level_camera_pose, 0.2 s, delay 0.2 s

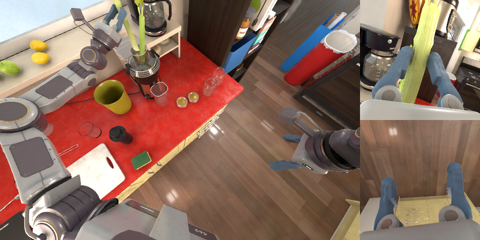R 263 327 40, -1 100 9, 60 -7 79, 72. L -208 263 495, 48 -35 80, 84 -6 -54, 21. Base. Camera 759, 0 93 36, 100 0 0
R566582260499600509560493579072 L448566374548465580584494446021 B500500500

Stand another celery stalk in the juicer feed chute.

L448580373548465581585494447011
